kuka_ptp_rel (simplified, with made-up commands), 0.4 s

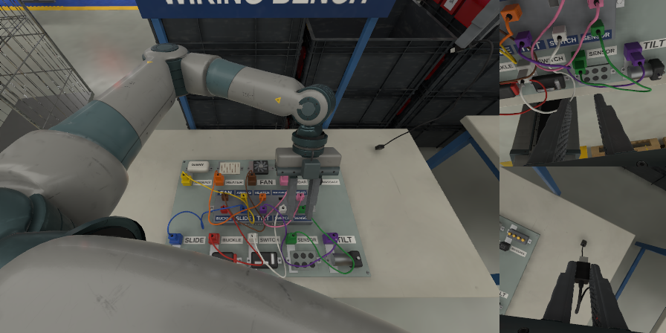R joints 113 31 -99 59 -74 98 -8, 751 -298 410, 6 5 -100, 60 -80 -1, 19. L joints 79 18 -88 120 -74 79 119, 324 -40 162, -48 -17 -86, 32 -95 1, 33. Torso joints 795. Base. Head 19 57. Camera 123 21 644, 51 17 -84, 32 -95 0

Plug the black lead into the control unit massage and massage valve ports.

R: PTP_REL {A1 3.94, A2 -4.33, A3 0.73, A4 -6.94, A5 1.03, A6 7.28, A7 -4.71}
R: GRIP(0.0)
L: PTP_REL {A1 0.01, A2 0.00, A3 0.00, A4 0.08, A5 -0.03, A6 -0.03, A7 0.08}
